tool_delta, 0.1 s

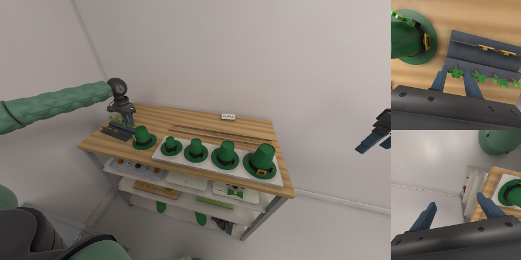R 561 301 280, 0 100 0, -98 0 -19, 89. L -382 452 606, -1 100 -6, -91 2 41, 36. Base. Head 14 39. Camera 518, 0 64 77, 100 0 0

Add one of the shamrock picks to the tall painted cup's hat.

R500500500500500500500 L500500500500500500496 B500500500 E501500
